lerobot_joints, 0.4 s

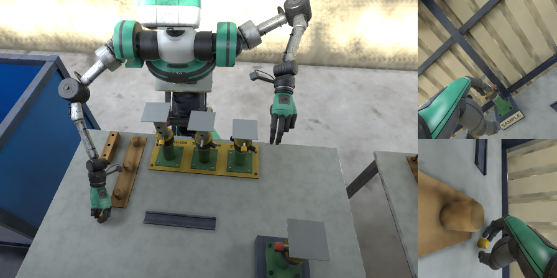R joints 67 51 -85 79 24 -28 11, 656 -306 19, 43 -44 -79, 73 69 1, 28, tips 15 25 124, 23 69 125, 7 67 126, -10 41 66, -21 39 60. L joints 49 122 -34 130 79 -20 39, 488 365 393, 48 -5 -88, -87 9 -48, 66, tips 15 -6 124, 24 -87 125, 6 -88 125, -10 -40 66, -21 -39 60. Torso joints 210. Base. Camera 1003 185 1074, -58 -4 -81, -5 100 -1
{"right_j1.pos": 67.2, "right_j2.pos": 50.9, "right_j3.pos": -84.6, "right_j4.pos": 79.3, "right_j5.pos": 24.1, "right_j6.pos": -27.6, "right_j7.pos": 10.7, "right_grip.pos": 30, "right_thumb_x.pos": 14.9, "right_thumb_y.pos": 24.6, "right_thumb_z.pos": 124.1, "right_index_x.pos": 23.2, "right_index_y.pos": 69.0, "right_index_z.pos": 125.4, "right_middle_x.pos": 6.6, "right_middle_y.pos": 67.1, "right_middle_z.pos": 125.6, "right_ring_x.pos": -9.7, "right_ring_y.pos": 40.5, "right_ring_z.pos": 65.7, "right_little_x.pos": -21.4, "right_little_y.pos": 39.1, "right_little_z.pos": 59.8, "left_j1.pos": 49.0, "left_j2.pos": 121.6, "left_j3.pos": -34.4, "left_j4.pos": 129.8, "left_j5.pos": 78.7, "left_j6.pos": -20.3, "left_j7.pos": 39.5, "left_grip.pos": 69, "left_thumb_x.pos": 15.1, "left_thumb_y.pos": -6.0, "left_thumb_z.pos": 124.2, "left_index_x.pos": 24.0, "left_index_y.pos": -87.0, "left_index_z.pos": 125.3, "left_middle_x.pos": 6.1, "left_middle_y.pos": -87.5, "left_middle_z.pos": 125.2, "left_ring_x.pos": -10.1, "left_ring_y.pos": -39.7, "left_ring_z.pos": 66.1, "left_little_x.pos": -21.2, "left_little_y.pos": -39.2, "left_little_z.pos": 59.8, "t1.pos": 210.2, "forward.pos": 0.0, "left.pos": 0.0, "turn_left.pos": 0.0}

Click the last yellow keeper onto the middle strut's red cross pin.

{"right_j1.pos": 67.2, "right_j2.pos": 50.9, "right_j3.pos": -84.6, "right_j4.pos": 79.2, "right_j5.pos": 24.1, "right_j6.pos": -27.6, "right_j7.pos": 10.6, "right_grip.pos": 16, "right_thumb_x.pos": 15.0, "right_thumb_y.pos": 30.2, "right_thumb_z.pos": 124.1, "right_index_x.pos": 23.8, "right_index_y.pos": 61.1, "right_index_z.pos": 125.5, "right_middle_x.pos": 6.6, "right_middle_y.pos": 57.2, "right_middle_z.pos": 125.6, "right_ring_x.pos": -9.7, "right_ring_y.pos": 40.5, "right_ring_z.pos": 65.1, "right_little_x.pos": -20.9, "right_little_y.pos": 38.8, "right_little_z.pos": 59.5, "left_j1.pos": 49.0, "left_j2.pos": 121.5, "left_j3.pos": -34.3, "left_j4.pos": 129.8, "left_j5.pos": 78.6, "left_j6.pos": -20.4, "left_j7.pos": 39.5, "left_grip.pos": 69, "left_thumb_x.pos": 15.1, "left_thumb_y.pos": -6.0, "left_thumb_z.pos": 124.2, "left_index_x.pos": 24.0, "left_index_y.pos": -87.2, "left_index_z.pos": 125.3, "left_middle_x.pos": 6.1, "left_middle_y.pos": -87.7, "left_middle_z.pos": 125.2, "left_ring_x.pos": -10.2, "left_ring_y.pos": -40.1, "left_ring_z.pos": 66.8, "left_little_x.pos": -20.9, "left_little_y.pos": -39.3, "left_little_z.pos": 59.5, "t1.pos": 210.1, "forward.pos": 0.2, "left.pos": 0.1, "turn_left.pos": 0.0}
